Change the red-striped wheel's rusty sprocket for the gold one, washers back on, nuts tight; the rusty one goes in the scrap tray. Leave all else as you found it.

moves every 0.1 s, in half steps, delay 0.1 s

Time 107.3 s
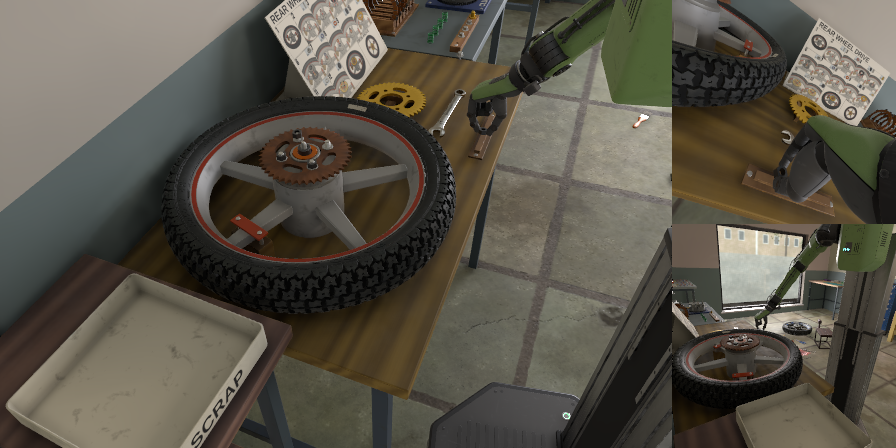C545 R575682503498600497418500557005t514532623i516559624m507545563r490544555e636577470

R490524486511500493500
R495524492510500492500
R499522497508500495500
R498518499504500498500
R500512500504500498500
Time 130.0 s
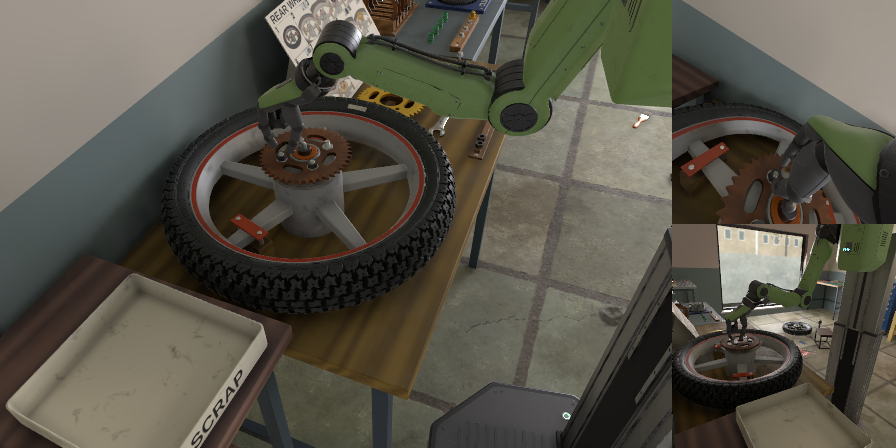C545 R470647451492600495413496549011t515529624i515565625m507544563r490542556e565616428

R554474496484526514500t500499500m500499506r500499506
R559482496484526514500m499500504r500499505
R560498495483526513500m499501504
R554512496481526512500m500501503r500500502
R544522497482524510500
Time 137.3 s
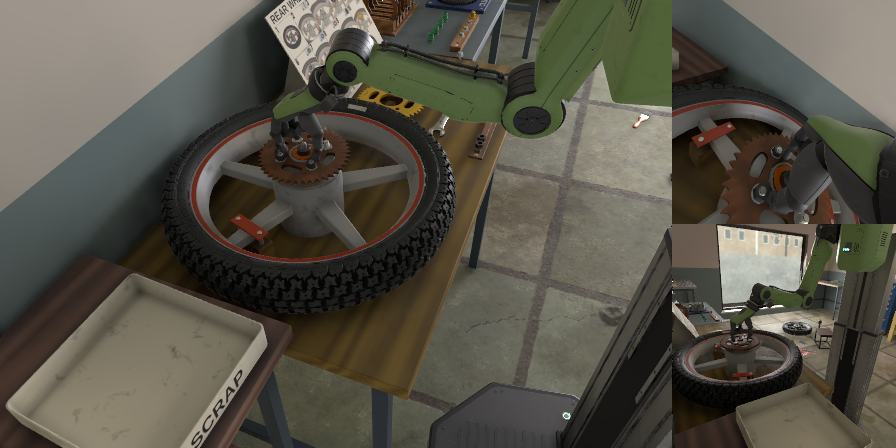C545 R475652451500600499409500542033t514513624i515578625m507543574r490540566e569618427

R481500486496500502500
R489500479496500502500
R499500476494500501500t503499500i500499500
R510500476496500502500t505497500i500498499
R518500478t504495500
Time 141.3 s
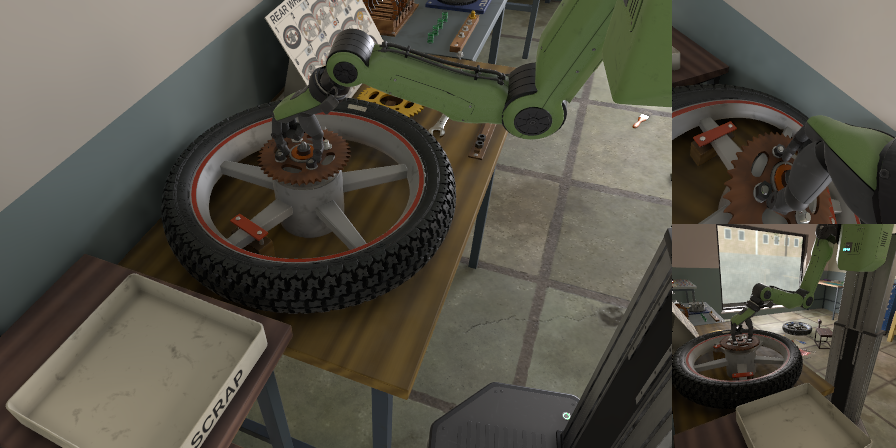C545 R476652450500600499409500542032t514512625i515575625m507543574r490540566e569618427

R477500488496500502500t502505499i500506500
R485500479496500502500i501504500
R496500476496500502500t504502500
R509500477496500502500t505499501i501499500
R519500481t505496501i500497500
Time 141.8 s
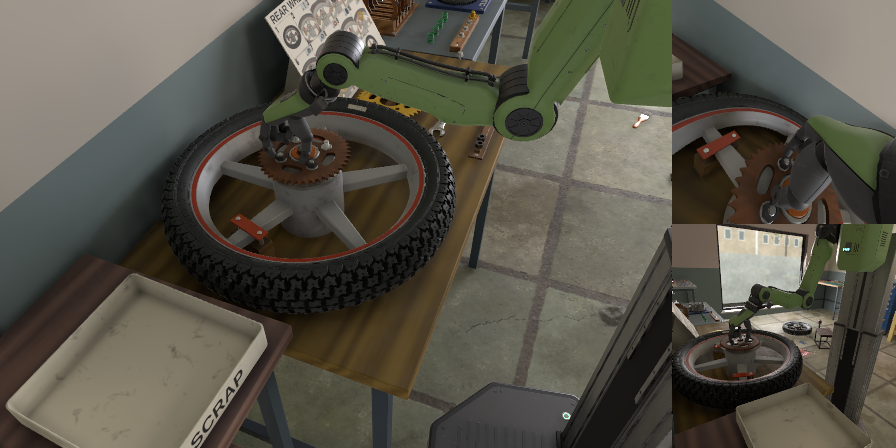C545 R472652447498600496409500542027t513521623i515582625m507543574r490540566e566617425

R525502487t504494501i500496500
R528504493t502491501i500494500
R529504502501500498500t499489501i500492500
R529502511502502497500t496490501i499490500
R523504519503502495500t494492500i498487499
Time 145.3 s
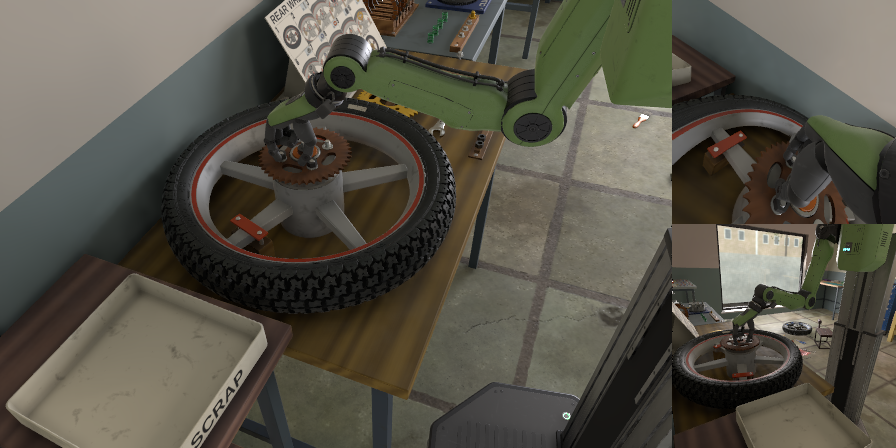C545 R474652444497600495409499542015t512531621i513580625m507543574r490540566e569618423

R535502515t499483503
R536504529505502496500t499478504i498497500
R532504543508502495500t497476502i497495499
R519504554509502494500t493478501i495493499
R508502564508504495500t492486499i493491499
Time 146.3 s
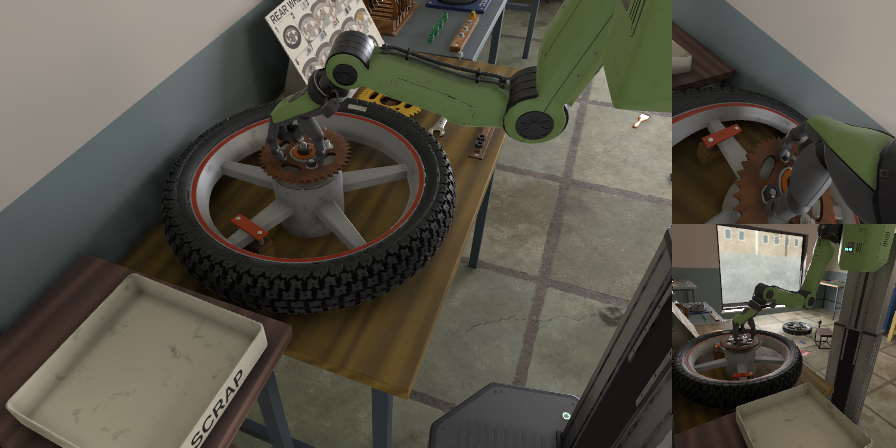C545 R476651447500600502408499539040t512506624i525578626m507543574r490540566e570618426

Rt504513500i482495498
Rt504514500i481495498
R513494548t504515500
R513484548502508497500t504516500
R510474548504508498500t503516499i480492497
R508470547
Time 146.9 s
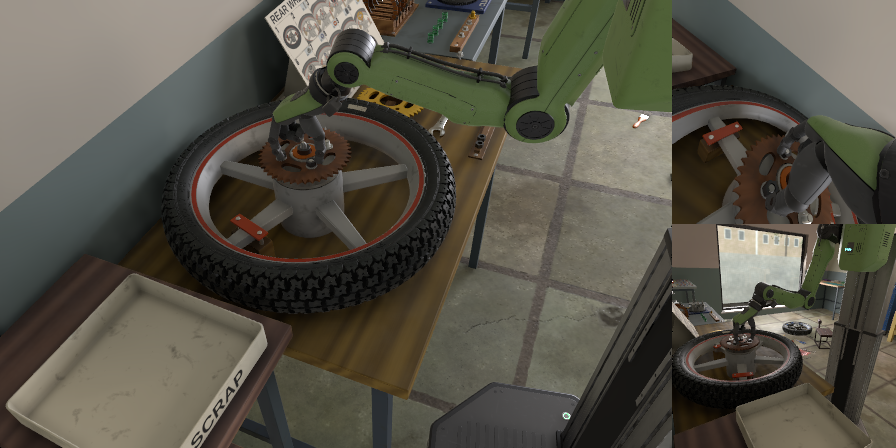C545 R477651448501600502408501538037t515511625i527581626m507543574r490540566e570618426

Rt502515498
R509498527500506500500t499500500i495501500
R503510507t498492501i500504501
R498520496t498490501i501504500
R498522496500500500500
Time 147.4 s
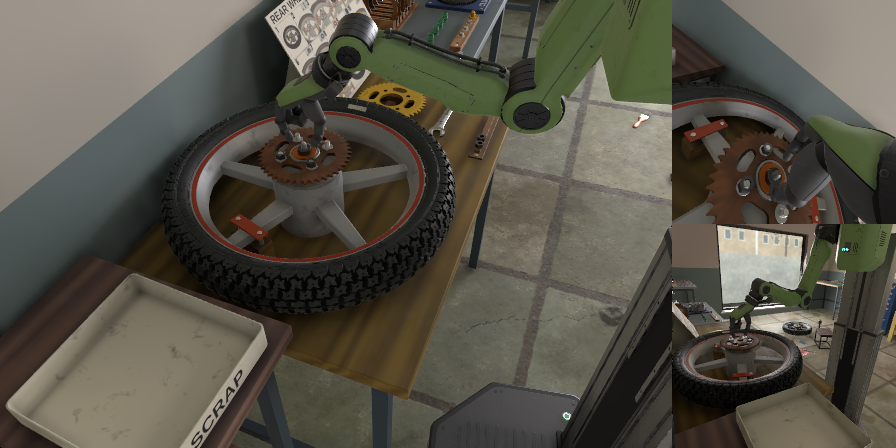C545 R478649454502600503409500541026t516520624i513577625m507543574r490540566e570617429

R502518501i501501500
R502510504
R501504503
R500500500500502500500
hold
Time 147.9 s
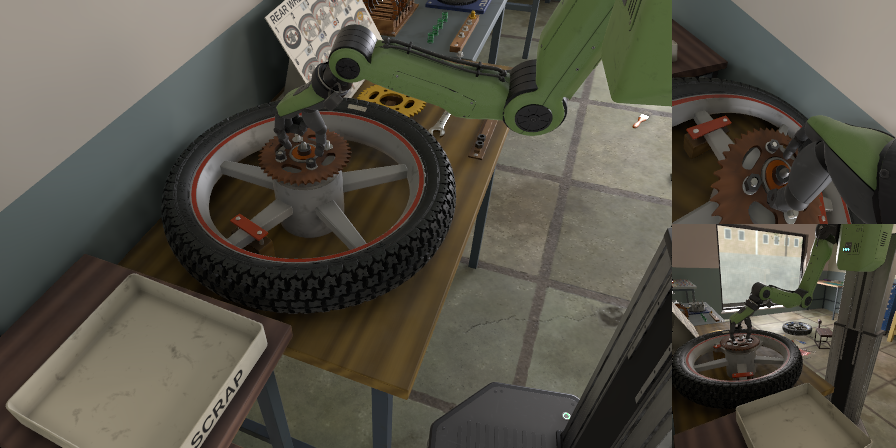C545 R478652454501600503409500541031t515515624i515579625m507543574r490540566e570618429

hold
hold
hold
R495500490496500502500
R489502479495502504500
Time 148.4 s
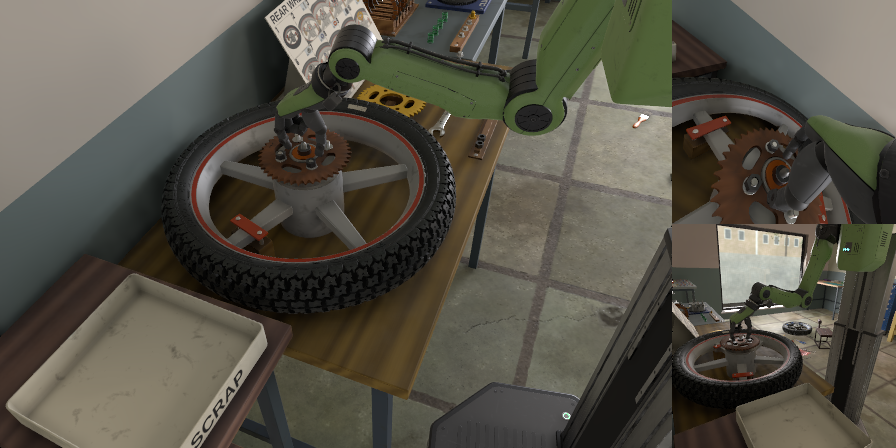C545 R478652454502600503409500541031t515515624i515579625m507543574r490540566e570618429

R482502484495502504500
R478500494
R478500494497500501500
R480498487496500502500i501502500
R485498479496500502500t502501500
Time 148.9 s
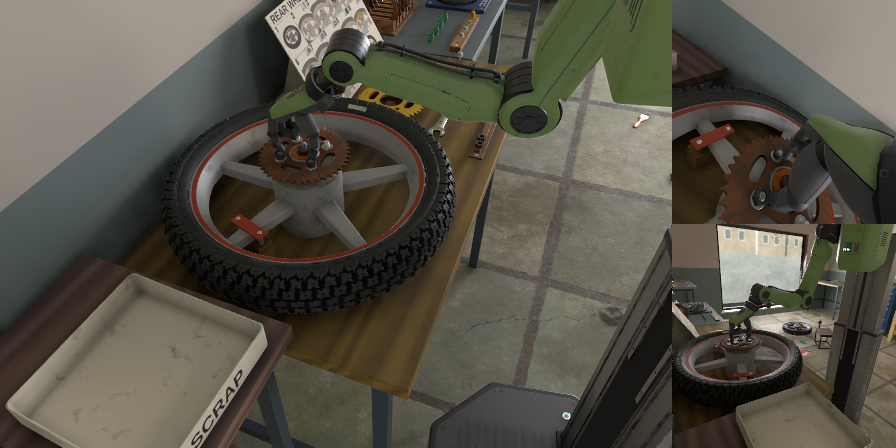C545 R474652451499600499409500542032t512514624i514578625m507543574r490540566e567617427

R494498475496500502500t504501500
R507500474496500502500t506500500
R516500477t509497501
R525502482498500499500t508493501i501496500
R530504490t506489501i501494500
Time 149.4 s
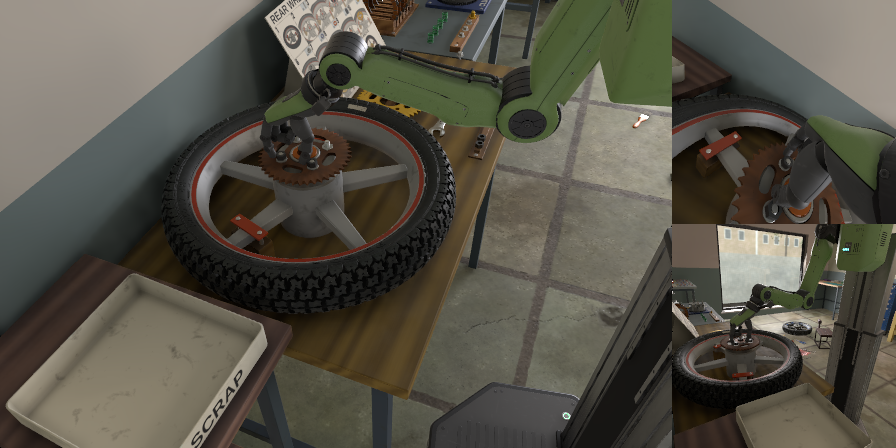C545 R472652446497600496409499542025t514523623i515583625m507543574r490540566e568618424

R531504503502500497500t501488501i500493500
R527504514t498490501i500491500
R519504523504502498500t496497500i499491499
R510502530504502498500t496502500i497494499
R496500526504502498500t497504500i498500500
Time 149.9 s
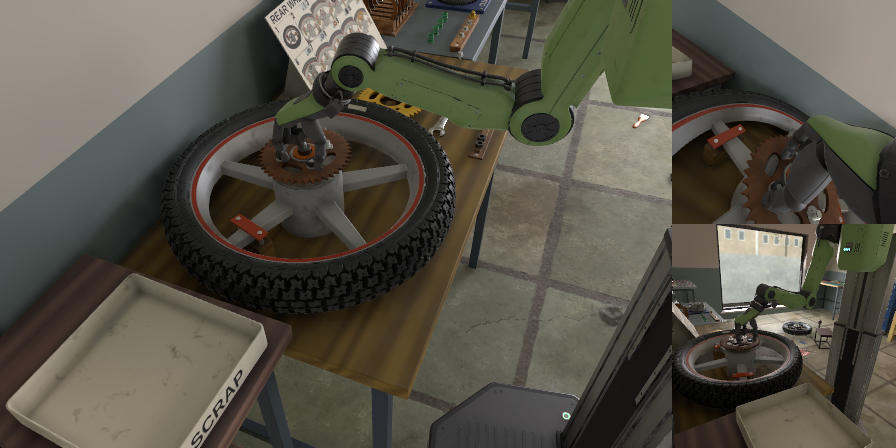C545 R478652446498600498409499542033t519510625i518574625m507543574r490540566e572619425

R484502518t498504500i498503501
R479500508501500498500i499506501
R476500501i499509501
R477500495499500502500t501503500i500507500
R479500489496500502500i500507500
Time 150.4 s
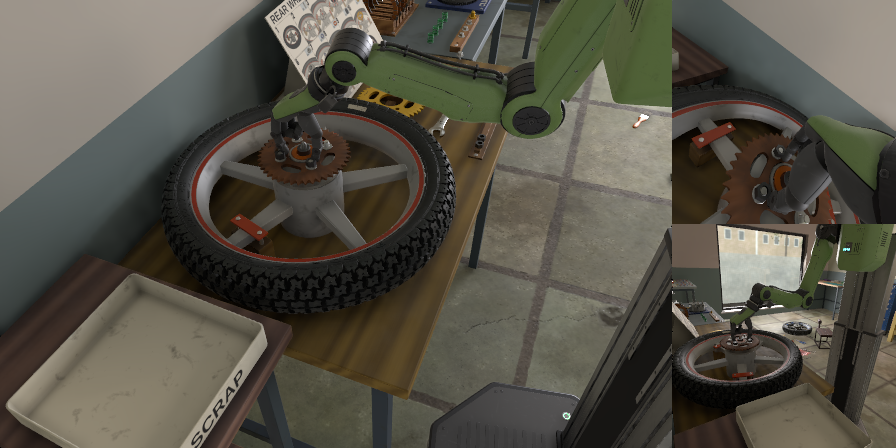C545 R475652451500600499409500542031t513513624i515575625m507543574r490540566e568617427

R485500482496500502500
R494500475496500502500t504501500i501502500
R509500475t507498500i501499500
R519502481497500501500t506495500i500497500
R526502488t504492501i500496500
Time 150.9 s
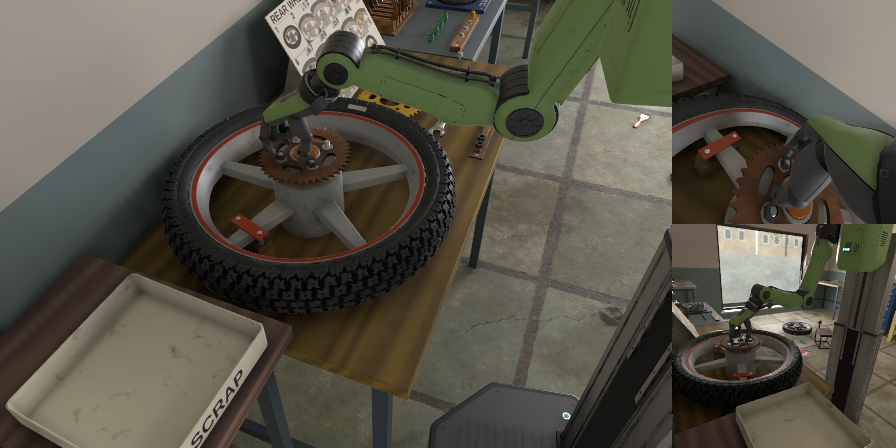C545 R472652447498600496409499542026t514522624i515582625m507543574r490540566e567617425

R529504495t502491501i500494500
R528504503501500498500t499490501i500492500
R528504512504500498500t496490500i499489499
R523504519505500496500t494492500i498486499
R518504528t493495500i497484499
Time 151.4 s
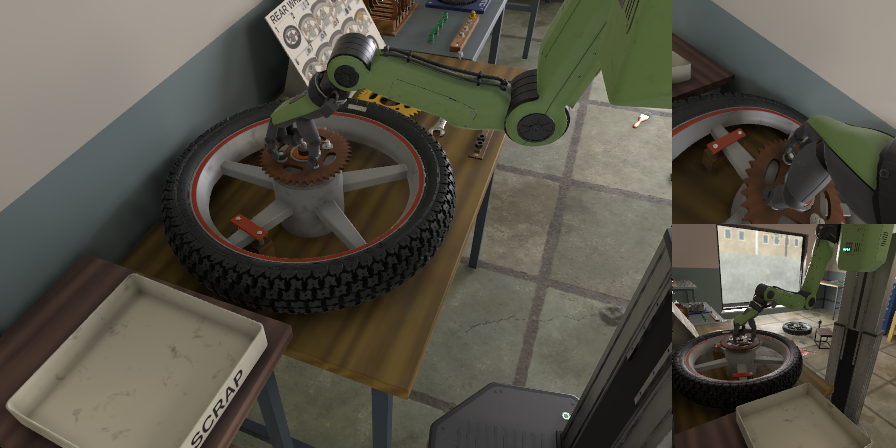C545 R475652445497600497409499542036t521515624i518588626m507543574r490540566e571619424

R511504532503502495500t493498500i496481499
R505504534t492501500i495480498
R501504533t490505500i494479498
R497504528t489510499i495478497
R494504517500502500500t488517500i497476497
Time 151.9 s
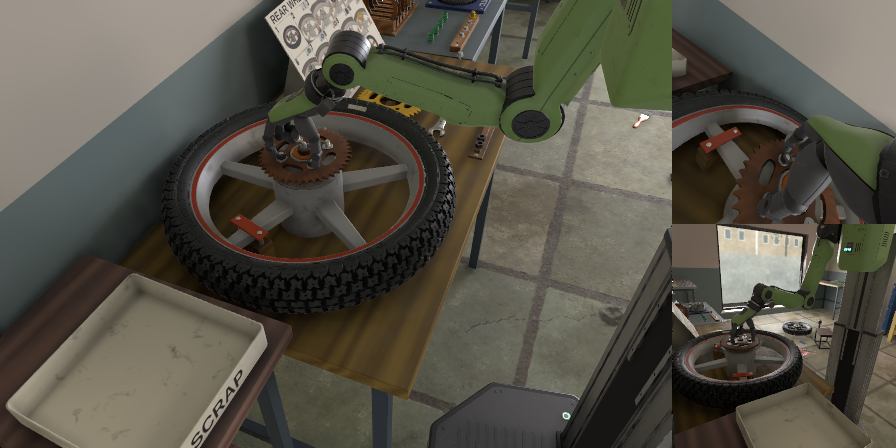C545 R474652448499600499409500541051t522500624i517587625m507543574r490540566e568618426

R487502502498500503500t489524499i501477497
R485500482496500502500t497518499i501487498
R493498470494500501500t503504500i500494499
R500498465496498502500t505500501i500497500
R504500463t506497501i500498500
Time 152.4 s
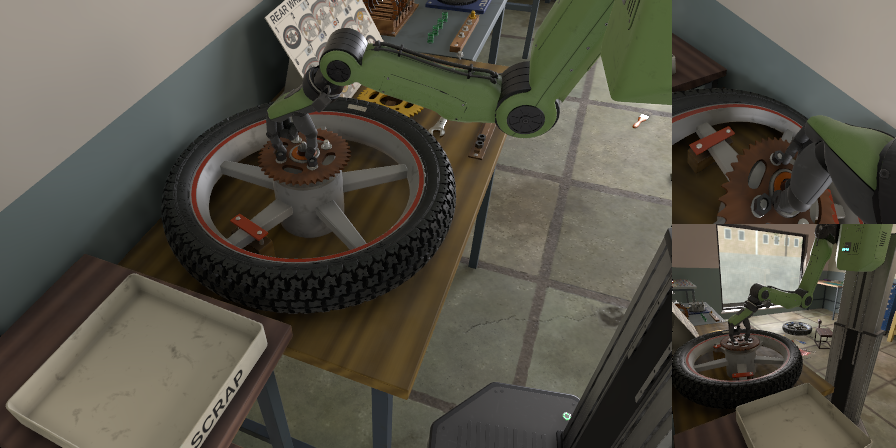C545 R474652450499600497410500544023t509518623i514569624m507543574r490540566e567617426

R509500463i500497500
R513500463t505493501i501496500
R516500470t506491501i501495499
R515502479501498498500t508488501i502494499
R509502489504498498500t510487501i502496499
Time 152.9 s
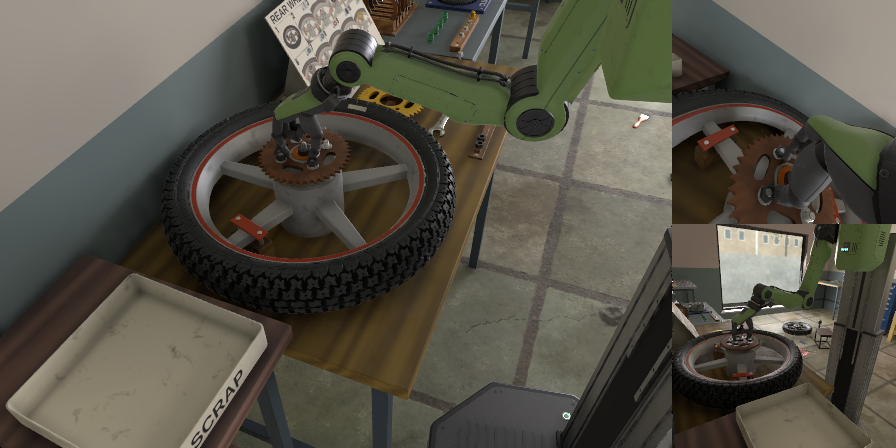C545 R477652448498600497410499543023t509521623i514574625m507543574r490540566e571619425

R502500504504498498500t512490501i501500500
R492500516504500498500t508496501i500505501
R486502522t504500500i500506501
R482502515t501504500i500508501
R476500504t499507500i500507501
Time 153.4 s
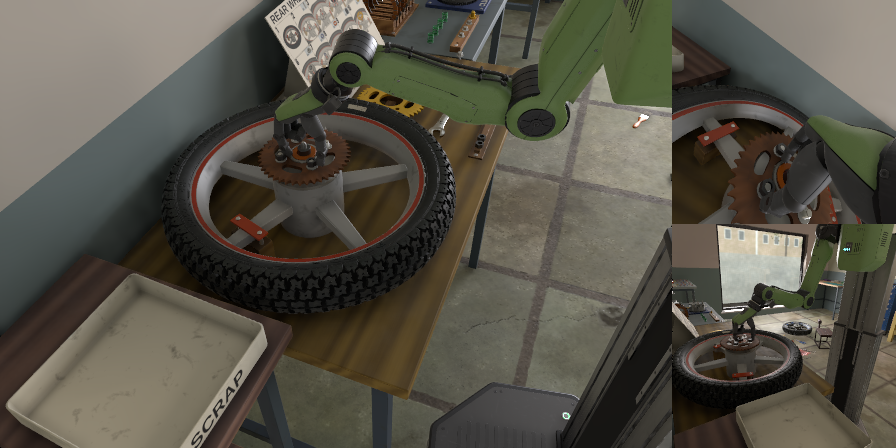C545 R477652450500600499409500542038t520506625i515573625m507543574r490540566e570618427

R475498494499500502500t499509500i500505500
R478498486496500502500t500512500i500503500
R483498482t504514500
R490498478495500504500t508515500
R499498476t512514500i501498500
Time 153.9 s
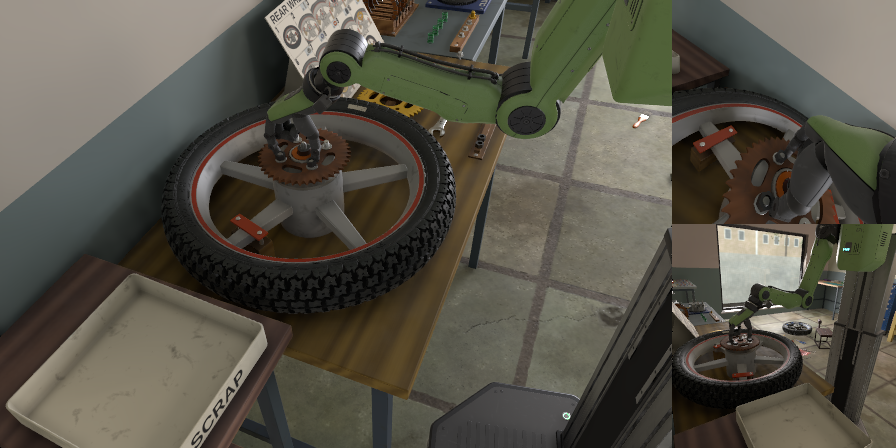C545 R473653449499600498409500542040t508508624i514582625m507543574r490540566e567617426

R509500475496502502500t515509500
R523502479t513500501i501495500
R531502488t506496501i500494500
R533500504501500498500t498493501i500492500
R530500516504502498500t494493500i499491499
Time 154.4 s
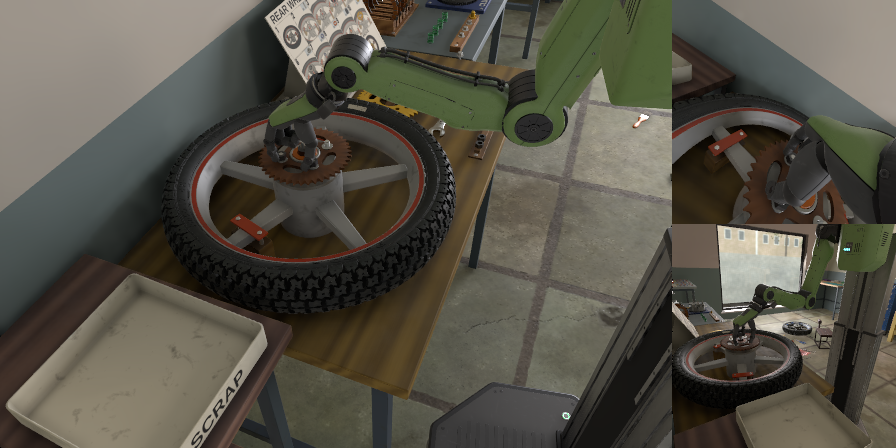C545 R475652444497600496409500542026t522522624i516584626m507543574r490540566e570619423

R524502526505502496500
R512500533507502497500t494497500i499500500
R495498535507500497500i500502500
R483498532507500497500i500503500
R485498521i500502500
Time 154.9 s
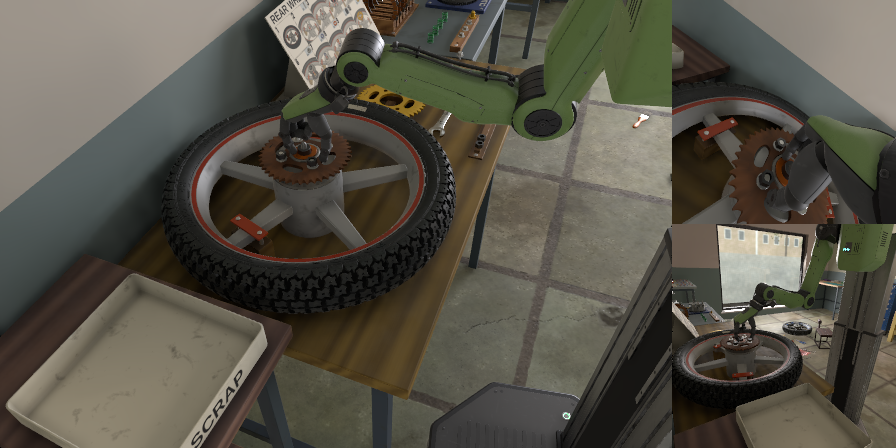C545 R480652451500600500410500543030t515515624i515577625m507543574r490540566e573618427

hold
R502498501
hold
R501500498
R495502490499498502500
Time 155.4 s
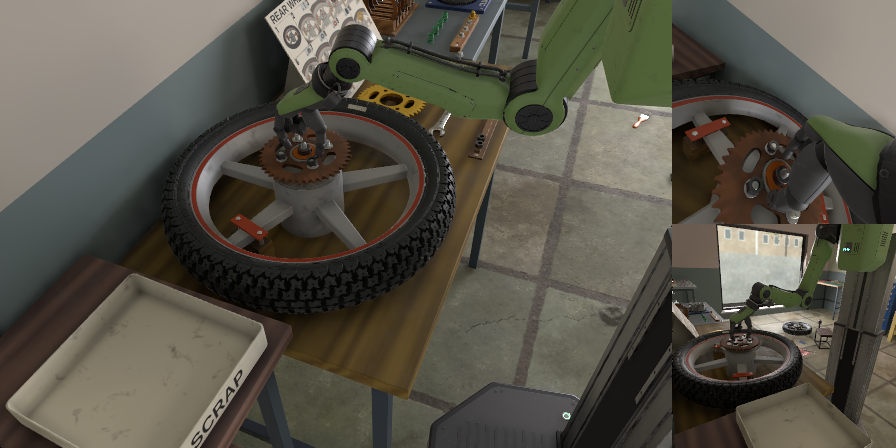C545 R478652453501600502410500543032t515514624i515579625m507543574r490540566e571618429

R490504482496498502500
R485502486
R483500494497500501500
R482500496t501501500
R483500494497500501500
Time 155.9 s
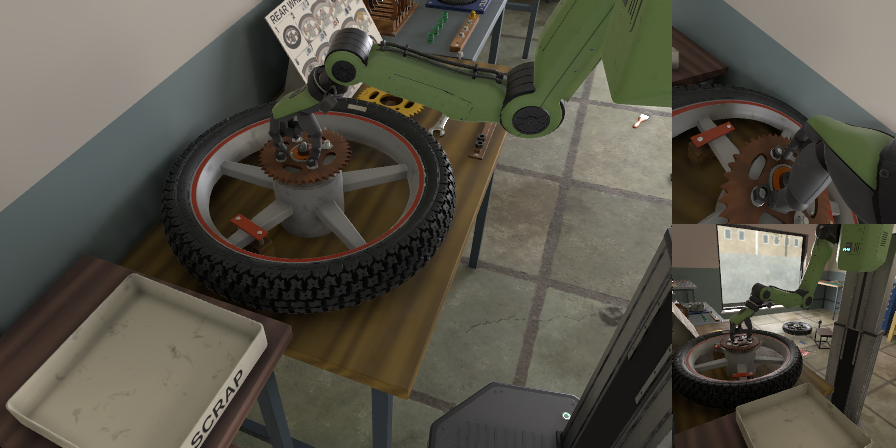C545 R475652451500600500409500542032t514514624i515578625m507543574r490540566e569617427

R486500489496500502500t503501500
R492500486
R498500485496500502500t504499500
R502500482t505497501i501499501
R508502484497502501500t506495501
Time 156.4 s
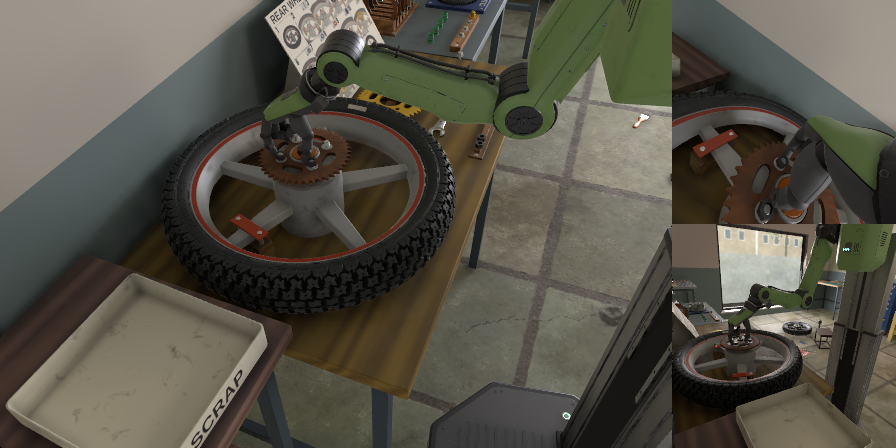C545 R472652449498600498409499542028t512519624i515580625m507543574r490540566e566617426

R514502485497502501500t505493501
R517504487t503492501i500498500
R521504489t500491500i500496499
R525504494t498491500i500494499
R526504500t496491500
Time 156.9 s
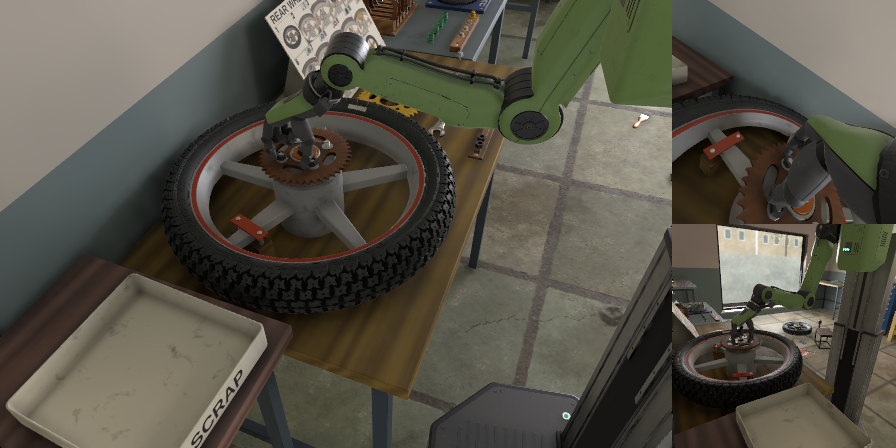C545 R474652445497600496409499542032t520517625i515584626m507543574r490540566e569618424

R525504506502500497500t495494500i499491499
R523502512t495497500i499489499
R519502519504502498500t497502500
R511502523504502498500t499504500i498495500
R502502520t500505500i498500500
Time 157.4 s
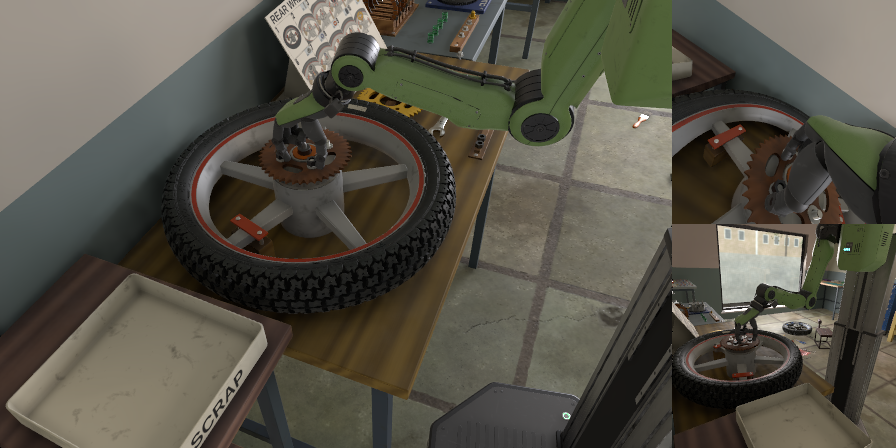C545 R478652447498600498409499542033t515511625i516574625m507543574r490540566e572619425

R494500513504500498500i499504501
R489500510i499506501
R486500510i500507501
R483500508t501503500i500506500
R481500505t501503500i500506500
